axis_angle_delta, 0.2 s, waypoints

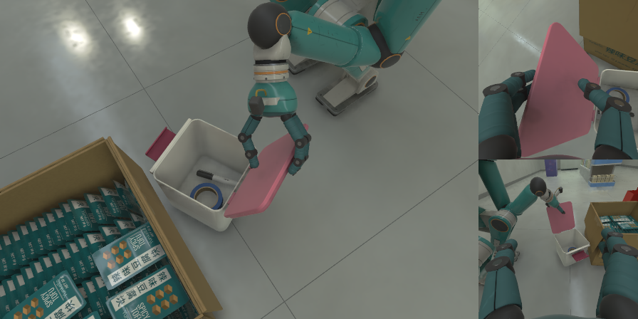R 518 -171 504, -10 95 -31, 99 11 -1, 126, tips 0 -75 146, 12 74 147, -12 74 147. L 482 298 348, 34 63 -70, 59 -72 -36, 63, tips 0 40 146, 12 -39 147, -12 -40 147. Camera 684 500 912, -24 -38 -89, -84 55 -1

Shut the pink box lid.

right position: 0.0 0.0 0.0
left position: 2.5 -5.2 2.0; rotation: 0.49 0.62 -0.61 7.2; gripper: 5.4; thumb: 0.0 -0.6 -0.1; index: 0.0 0.4 0.0; middle: 0.0 0.5 -0.1
